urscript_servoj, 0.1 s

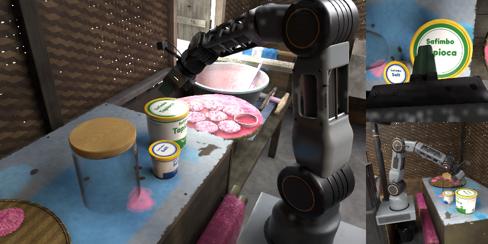R joints 27 7 109 39 36 118, 529 -158 213, 63 10 -77, 16 -99 1, 0. Torso joints 530. Camera 74 540 583, 42 -75 -50, -87 -49 1
servoj([0.4650, 0.1249, 1.9075, 0.6767, 0.6294, 2.0547])
rq_move(255)
set_torso([0.530])

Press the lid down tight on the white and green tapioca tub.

servoj([0.4659, 0.1329, 1.9045, 0.6809, 0.6252, 2.0482])
rq_move(254)
